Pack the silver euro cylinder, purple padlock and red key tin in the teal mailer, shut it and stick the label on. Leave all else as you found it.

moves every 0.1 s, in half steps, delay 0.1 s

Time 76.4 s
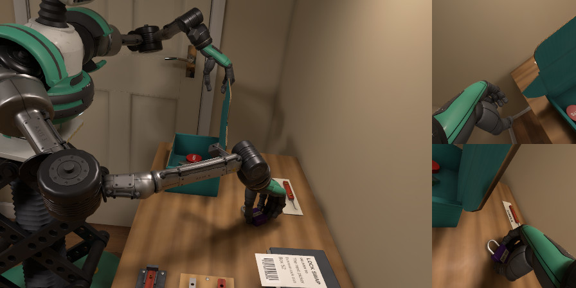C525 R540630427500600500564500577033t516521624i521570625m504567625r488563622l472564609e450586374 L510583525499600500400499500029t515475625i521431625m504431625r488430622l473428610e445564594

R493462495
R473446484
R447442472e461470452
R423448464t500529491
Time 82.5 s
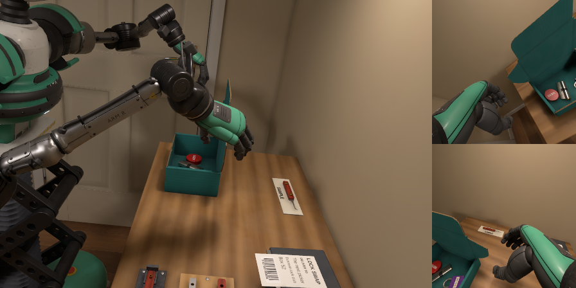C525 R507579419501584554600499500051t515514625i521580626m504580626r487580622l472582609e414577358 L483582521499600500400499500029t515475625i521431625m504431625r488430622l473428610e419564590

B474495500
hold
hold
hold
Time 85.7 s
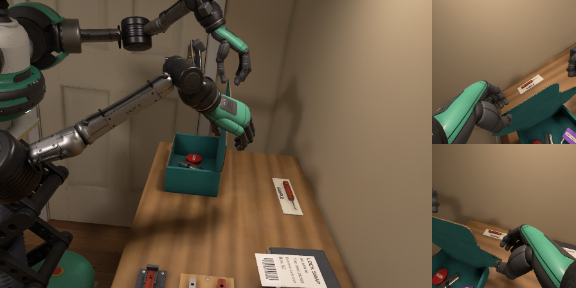C525 R517580433500584555600500500030t515524624i521569625m504570626r487570622l472572609e424578371 L517565484500600491400500501018t515470625i521436625m504437625r488436622l472434610e442553547

L497520497t500495500i500505500m500505500r500505500l500506500
L500512497t500495500i500505500m500505500r500505500l500506500
L502506499t500495500i500506500m500505500r500505500l500506500
L500502500t499495500i500506500m500505500r500505500l500506500
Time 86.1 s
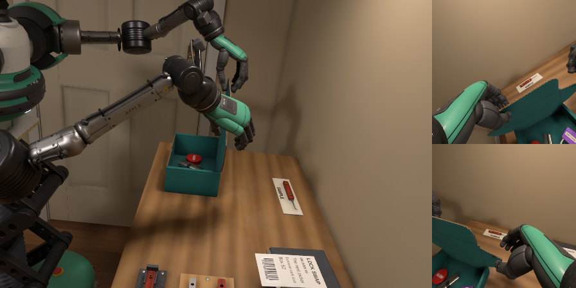C525 R516580433501584555600500500030t515524624i521569625m504570626r487570622l472572609e424578371 L517569483500600491400500501006t516464625i521443626m504443626r488442622l472442610e442555547

Lt499495500i500506500m500505500r500505500l500505500
Lt500495500i500505500m500505500r500505500
Lt501495498i500503499m500501499r500506500l500504499
Lt501487495i499506497m500502498
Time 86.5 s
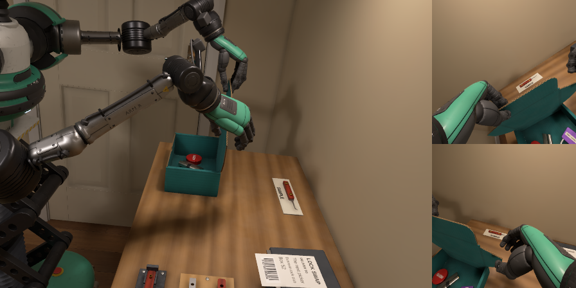C525 R516580433501584555600500500030t515524624i521569625m504570626r487570622l472572609e424578371 L517569483500600491400500501000t515462625i521448626m504447626r487448622l472448610e442555547

L498500501499500498500t502479491i499509496m500504497r500503498
L496500501499500490500t502478491i499508496r501504498l501501500
L490498501500500479500t502478491i500509496m500505498
L484498500499498472500i500510496r501504498
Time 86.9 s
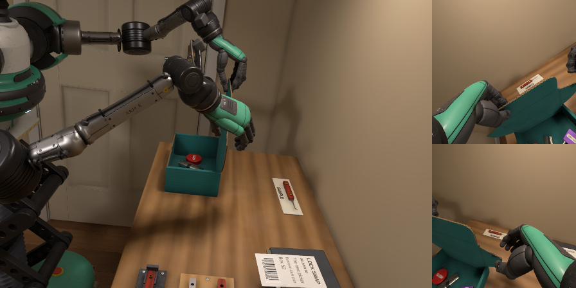C525 R517580433500584555600500500030t515524624i521569625m504570626r487570622l472572609e424578371 L517569483507599492400508501000t515461624i521448625m504448625r487448622l472448610e441557550

L482500500499498466500l501502499
L479502500500500463500m501504498e481518546
L479504500500500463500i498510496e482516543
L479506500498498464500
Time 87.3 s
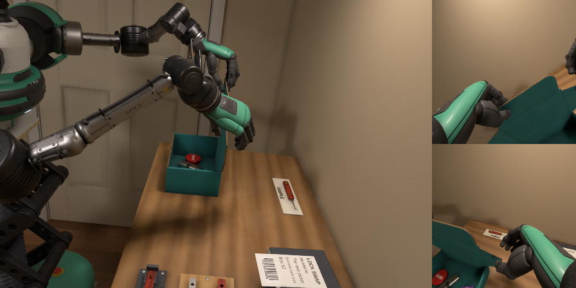C525 R516580433501584555600500500030t515524624i521569625m504570626r487570622l472572609e424578371 L513569484533594491406533501000t515461624i522448626m504448625r487449622l472447610e437561560

L479508497498498464500
L480512499500500463500
L480516499500500463500
L480520499500498463500
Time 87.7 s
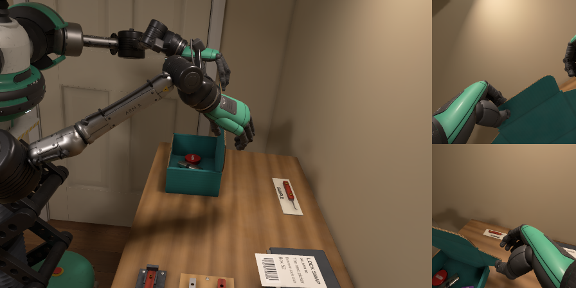C525 R516580433501584555600500500030t515524624i521569625m504570626r487570622l472572609e424578371 L510570484557581491418558501000t515461624i521447626m504448625r487448622l471446610e433567566

L482524500500498463500
L484530500498498464500e483532514
L487536501498498464500t502480492i499512495l502504499e484532512
L489542499498498464500
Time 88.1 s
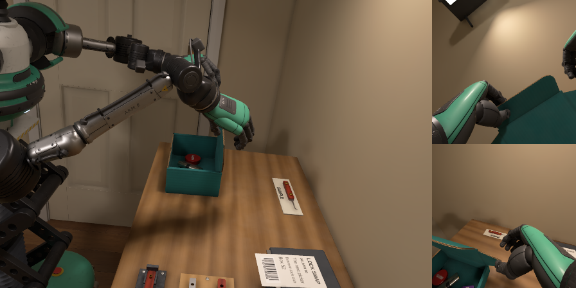C525 R516580433501584555600499500030t515524624i521569625m504570626r487570622l472572609e424578371 L505572483578562490438578501000t515460624i521447626m504447625r487448622l472446610e430572570

L490548501499498466500
L494554500499498466500
L497556500499498466500
L503556500499500472500
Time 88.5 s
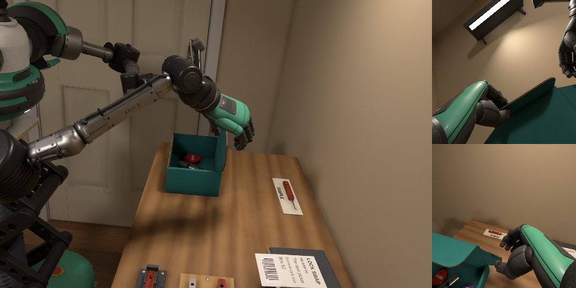C525 R516580433501584555600500500030t515524624i521569625m504570626r487570622l472572609e424578371 L503579483592539491461592500000t515460624i521447626m504447625r487448622l473449609e427582571

L507550499499500477500
L507538499e501514492
L507528499500500500500m500508497
hold
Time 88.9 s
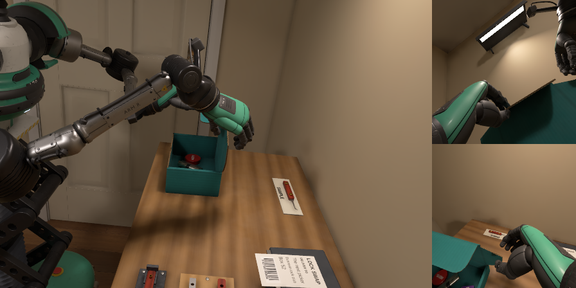C525 R516580433501584555600499500030t515524624i521569625m504570626r487570622l472572609e424578371 L503582484596526490474596500000t515460624i521445626m504444626r487445623l473450609e426585569

hold
hold
L508506501500500518500t501488496i500509497m500506498r501504498
L508494501499498530500t500498500i500501500m500501500r500501500
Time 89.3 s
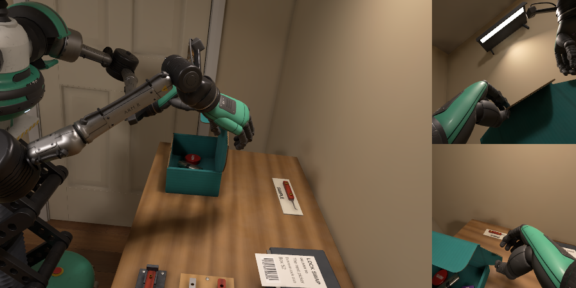C525 R516580433501584555600499500030t515524624i521569625m504570626r487570622l472572609e424578371 L503582483595529490471596501001t515460624i521445626m504444626r487445623l473450609e426584570

L510480502499498538500t500501500i500499500m500499500r500499500l500499500
L511466501500498543500t500501500i499499500m500498500r500498500l500498500
L517458501500500543500t500501499i500498499m500498499r500498500l500497500e516454500
L514456501500500540500t500503500m500497500r500497500l500497500e517450498
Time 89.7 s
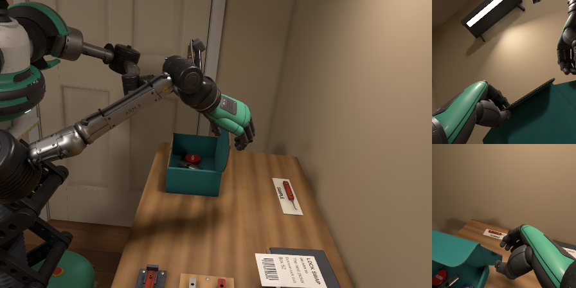C525 R516580433501584555600500500030t515524624i521569625m504570626r487570622l472572609e424578371 L505577483584554491446584500004t515462624i521443626m504442626r487443623l473448609e428578570

L487452506498500528500t500507500i500490500m500494500r500492499l499489501e508456506
L462450514496502520500t500512500i500488499m500490499r500487499l499485500e495468518
L476462539490506525500t500511500m500491499l500486500
L504480563483508536500i500496500l500491500
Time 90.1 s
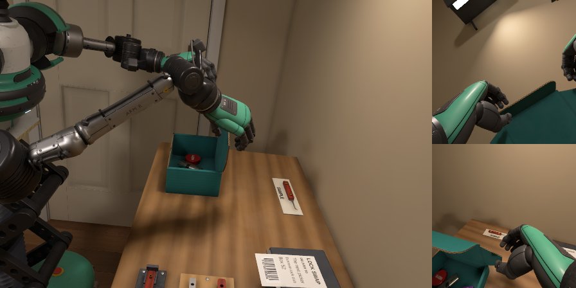C525 R516580432501584555600500500030t515524624i521569625m504570626r487570622l472572609e424578371 L501568487571569487430572499026t515473624i521432625m504432625r487431622l473433609e427570575

L522498568480510541500r501499500
L530512559479512542500l500498500
L532520549477512544500
L534524542477510544500
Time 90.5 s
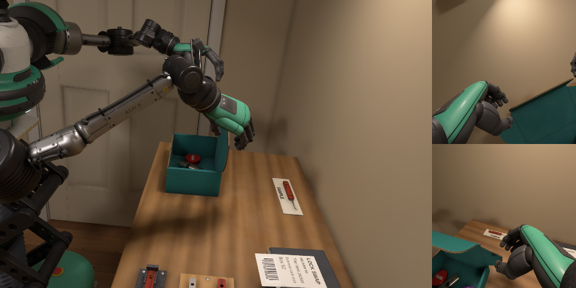C525 R516580433501584555600500500030t515524624i521569625m504570626r487570622l472572609e424578371 L505571499545584470411546497030t515476624i521431626m504430625r488430622l473428610e420567583

L536524541476508542500
L537526539476508542500e502494499
L540530542477510541500e508494493
L539532545479510540500
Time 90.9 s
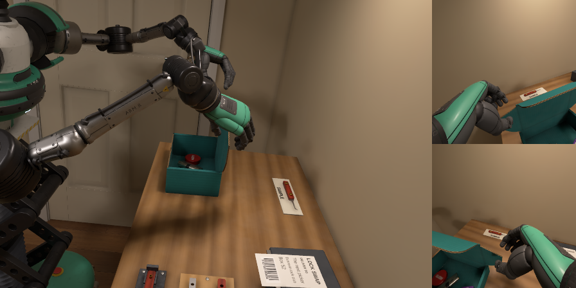C525 R516580433501584555600499500030t515524624i521569625m504570626r487570622l472572609e423578371 L512576507515587453401516498030t515476624i521431626m504430625r488430622l473428610e420566583

L536528541484506530500
L528522532489504518500
L513514518495502510500
L502504506
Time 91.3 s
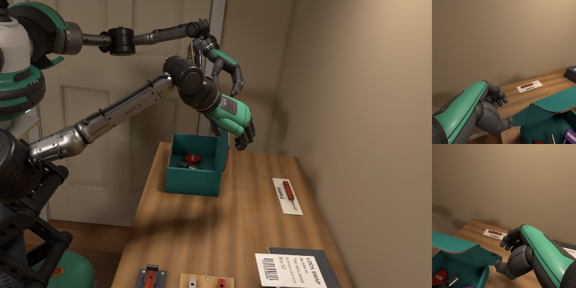C525 R517580433501584555600500500030t515524624i521569625m504570626r487570622l472572609e423578371 L517581514499584445400500501030t515476624i521431626m504430625r488430622l473428610e422567580

hold
hold
R503518513500498500500t500503500i500498500m500497500r500497500l500497500 L486504493502494499500t500497500i500504500m500503500r500504500l500502500
R507538526500494500500t500505500i500495500m500494500r500494500l500495500 L475508490500490500500t500495500i500507500m500505500r500506500l500505500
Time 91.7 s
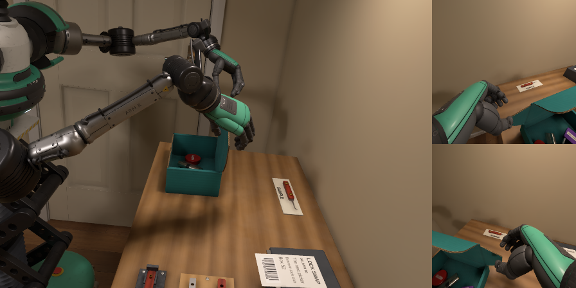C525 R517581434500584555600499500029t515525624i521569625m504569626r487569622l472571609e424579371 L516581513500584446400500499029t515475624i521432626m504431625r488431622l473429610e422567581

R504542529m500494500l500495500 L480516486500492500500t500495500r500506500
R501534523t500504500i500495500m500494500r500494500l500494500 L493524482t500495500i500507499m500505500r500506500l500505500
R499528517t500504500i500495500m500494500r500494500l501494500 L500530479t500496500i500507499m500505500r500506500l500505500
R499520511t500504500i500495500m500494500r500494500l501494500 L502532477t500496500i500506500m500505500r500506500l500506500
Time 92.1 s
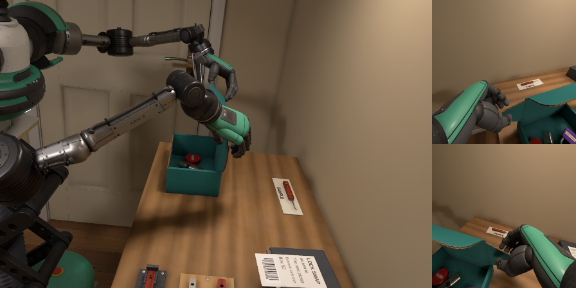C525 R517589439499584555600500502016t515531624i521562625m504561626r487561622l472563609e424582373 L514586510502584446400500496015t515469624i521441625m504438625r488439622l473435610e421569581

R498510507t500504500i500495500m500494500r500494500l500494500 L501526483t500496500i500504500m500505500r500506500l500506500
R498504504t500504500i500495500m500494500r500494500l500494500 L499518487t500496500i500505500m500505500r500506500l500506500
Rt500504500i500495500m500494499r500494500l500494500 L499510493t500495500i500506500m500505500r500506499l500506500
Rt500505500i500495500m500495499r500495500l500495500 L499506496t500495500m500505500l500506500
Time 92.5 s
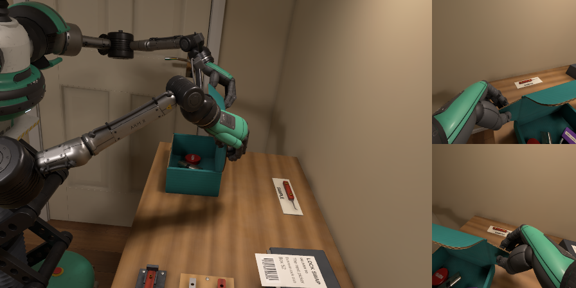C525 R517591440499584555600500502004t516536624i521556626m504553626r487554622l472556610e424583373 L514590507502584446400500496004t515464624i521447626m504444625r488447622l473443610e421570580

Rt499505500i500495500 Lt500495500m500505500
Rt500503499i500498499m501499499r500495499l500496500 Lt500496499i500503499m501500500r500501500l500505499
Rt501509497i499497498m501497499r501497499 Lt501491496i500506497m501500498
R500500500498502501500t502515494i499494497m501496498r501497499 L499502498500498500500t502485494i499509496m501502498r500502499l500503500
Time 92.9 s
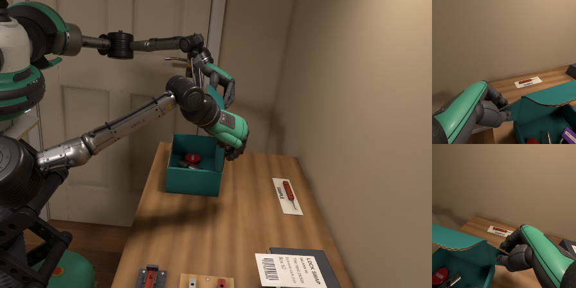C525 R517591440499584555600500502000t515537625i521552625m504552625r487551622l472551610e424583373 L514591507502584446400500496000t515462625i521448626m504447625r488448622l472449609e421570580

R496500501500510500500t501516494m500496498r501497499 L496500498500490500500t502485494i499510496r500503499
R492498499500520500500t501516494i500493497m500495497l500499500 L492498499500482500500
R487498501500526500500r500496498 L487500498500474500500t501486495
R486498502500532500500 L486500496500468500500r501503499
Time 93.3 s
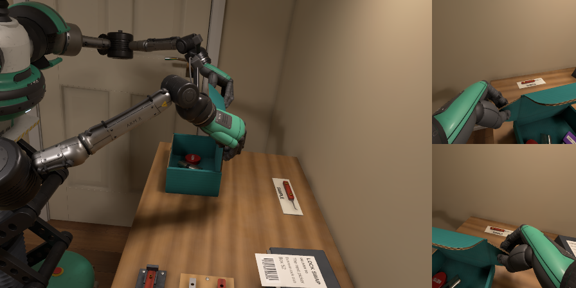C525 R516591440506584554599500490000t515538624i521552625m504551625r487551622l472549610e422583372 L513591506509584447401500484000t515461624i521448626m505447624r487448622l472451609e420570581

R487500503500534500500i499494498m500495498 L486498496500466500500e500494503
R486500505501532502500e498498494 L486498496498466501500e503494500
R484500506501532502500 L485500495498468501500e506498495
R484500506500534500500 L484498490500468500500e511502488
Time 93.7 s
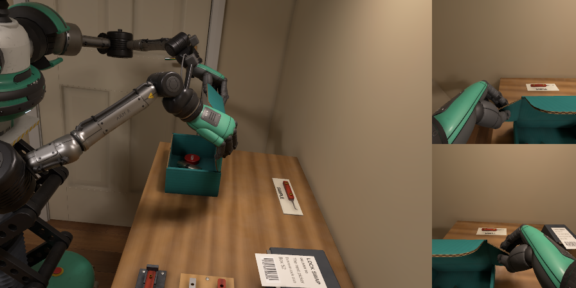C525 R514591440519584551594500466000t515538624i521552625m503552625r487551622l472549610e421583371 L511591506522584450408500460000t515461624i521449626m505447625r488447622l473451609e421569581

R484500509500534500500 L484498488500466500500e517502483
R482500513501534502500 L483498486500466500500t502486495r501505498e520500480
R482500516501532502500 L481500482499468498500e523500477
R482502519500532500500 L482500479499468498500
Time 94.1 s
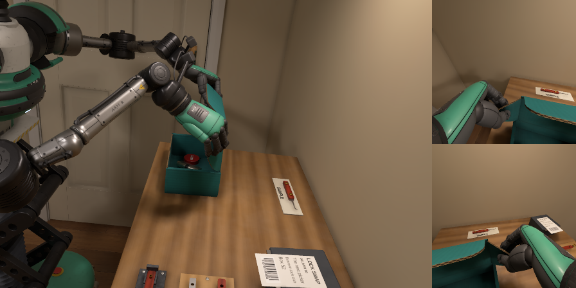C525 R511591442531584545583500444000t515539624i521553625m503551625r487550622l472549610e423584373 L508591504534584457421501438000t515461624i521448626m505447625r488448622l473451609e424570578

R479502524500532497500 L480500475499468496500
R477504528500532494500 L480502467499468493500
R476508539501530489500t501514495i499490496 L477504456498472489500
R475510548501524483500t500513495i499490496 L477508449500476484500t501488495r499500500
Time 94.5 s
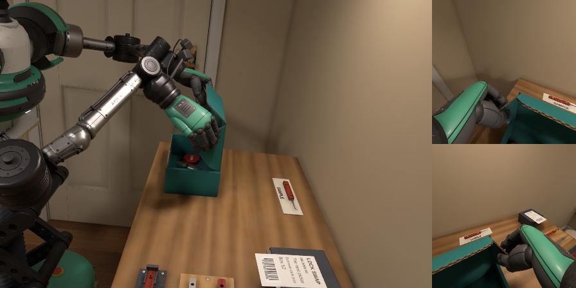C525 R507591446546581536566496425000t517540624i521556626m504550625r487547621l472549610e427587380 L504591500548581467439504421000t516460624i521445627m505448624r489452621l473451609e430572571

R475516541502514477500 L475514456499484477500
R472520532502504472500 L475518466499494472500t497489496
R472526522502498469500t495510496i501485495m501496498e476522484 L473522476501502467500e493518501
R472528517502496469500e472520477 L474526483501506467500e489516509
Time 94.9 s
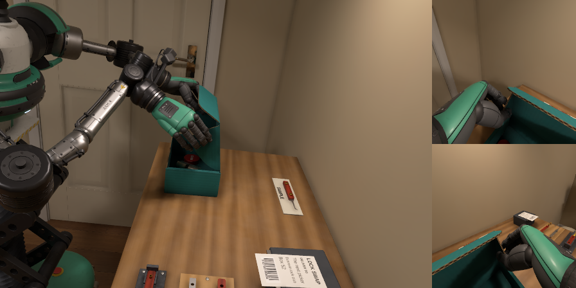C525 R502593450566569531556483419000t520542623i520561627m504552626r487547621l472549610e425591381 L499593496567569473449516415000t520459623i521439628m505448624r487451621l473451609e431575567

R474532512502494469500t493509497e469522477 L475528487501506467500t494492497r500501500
R475532514502492469500e467524478 L475530487502506469500
R478534511499492469500t492508497 L478532490504508468500t493492496
R479536510499492469500 L479534492502508466500e483536504
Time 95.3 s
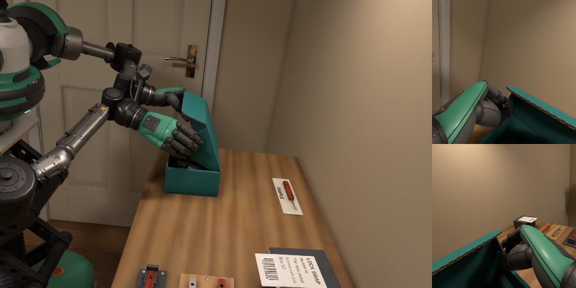C525 R497597449580551531550471419000t520542623i521561627m504552626r487547621l472549610e418596376 L495598496582551474455529416000t520459623i521439628m505448624r487452621l473451609e429580569

R480538507501492467500 L481534493501506467500t492492497e477548501
R483538504499492469500t491508496 L483534496502506469500e474550501
R487534503499494474500 L486530496503506473500e474546501
R490528504499494480500 L489526496504506478500e477540501
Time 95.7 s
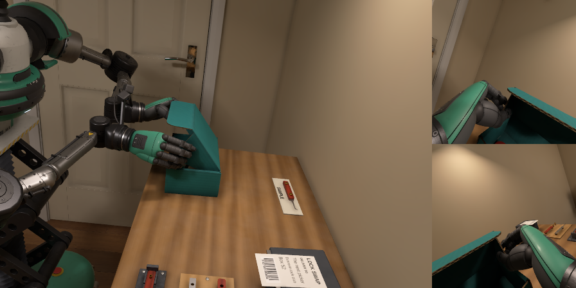C525 R493603448589531532543460419000t519542623i521560627m504552626r487547621l472549610e413600373 L491603496591532473462539416000t518459624i521440628m505448624r487452621l473451609e423590570

R497518505499496487500 L495516497502504487500e486524499
R501510507499496496500
hold
L502502493t493492496i499519493r500501500
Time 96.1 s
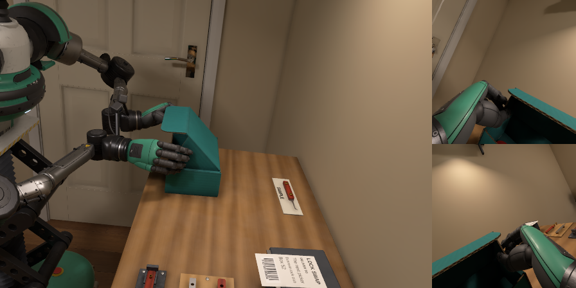C525 R493604448591525533541458419000t518541623i521560627m504551625r487547621l472549610e411601373 L490605497593526473464542417000t518459624i521440628m505448624r487452621l473451609e422593570

R501504507t492508497 Lt495494498i499515496
R501504502t493506498i500486496 L500498497500502500500t498498499i500505499r501500500
R502504496t493505498i500487496m500497499 L500496500500500500500t500501500i500499500m500499500r500499500l500499500e491510502
Rt494504498i499488496r500501501 L501496502i500495501m500498500r500498500l500498500e489514502
R502504499m500499499 L498494501t500501500i500496500m500497500r499497500l500497500e489512502
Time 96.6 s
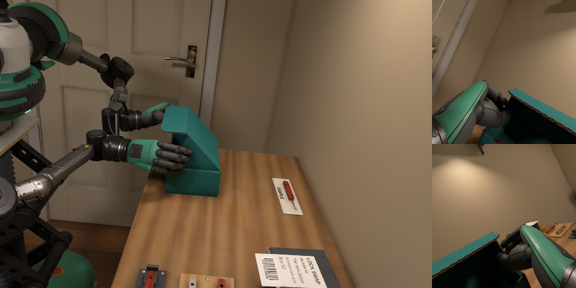C525 R493604447591525534542458419000t518540624i522558627m504550625r487547621l472549610e411600372 L490604497593526473464541416002t518462624i521441628m505448624r488452621l473450609e420595570

Rt494505498i499490497 L479490503t500502499i500494500m500497500r500496500l500497500e482514507
Rr500499500 L456488504501498502500t499506500i500495499m500494501r500492500l499493500e474524507
L433482500505494503500t498511501i500490499m500489501r500484501l500483500e468540496
Rt495505498m500500501 L424474492512488508500i500496498r500487501l500486500e467556478
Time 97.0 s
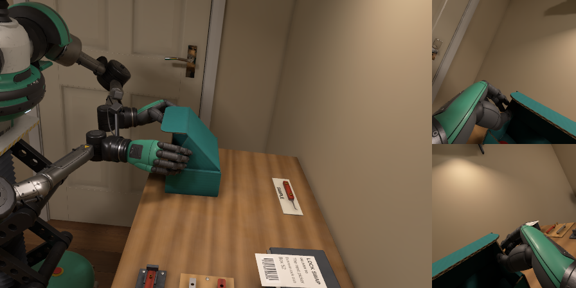C525 R493604447591525534542458419000t518539624i521558627m504550624r487547621l472549610e411600372 L483602497593527474464542416012t517466624i521434628m505442624r488445621l472444609e415600571

L423466479520480517500t498505500i500501498m499494500r500492500e481568442
L431458467525474523500m499497501r500497500l500497500e477588398
L459446462526476533500e471594363
L493438464526482541500i500501500e471576342
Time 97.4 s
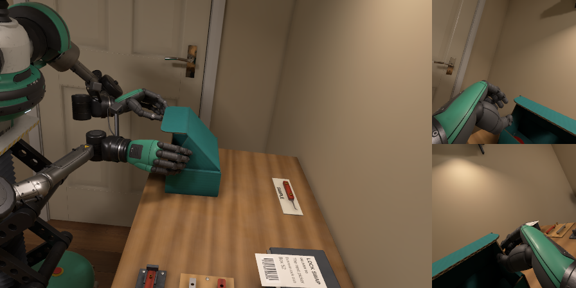C525 R493604447591525534542458419000t518539624i521557627m504550625r487547621l472549610e411600372 L468595493590543492470549419024t515472624i521433625m504434625r487434621l472432609e410617552

R501506502t495505499m500499499 L533434471521496545500e489542348
L567436479514510546500e517502374
L583450486508524543500e538478416
L583464489504534539500e544468451
